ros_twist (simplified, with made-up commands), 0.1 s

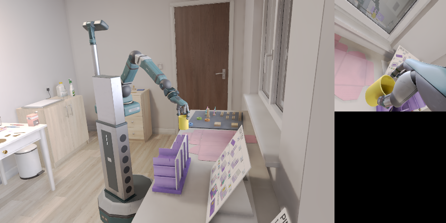R -21 -666 236, -2 -14 -99, -14 -98 14, 36, tips 15 9 125, 15 77 125, 6 45 63. Base. Camera -1099 -1501 669, 72 64 -28, 66 -75 -5

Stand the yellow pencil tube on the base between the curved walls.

twist: {linear: {x: 0.000, y: 0.000, z: 0.000}, angular: {x: 0.00, y: 0.00, z: 0.00}}
gripper: {position: 0.021}
thumb: {thumb_x: 0.000, thumb_y: 0.000, thumb_z: 0.000}
index: {index_x: 0.000, index_y: 0.000, index_z: 0.000}
middle: {middle_x: 0.000, middle_y: 0.000, middle_z: 0.000}
cmd_vel: {linear: {x: 0.000, y: 0.000}, angular: {z: -0.42}}
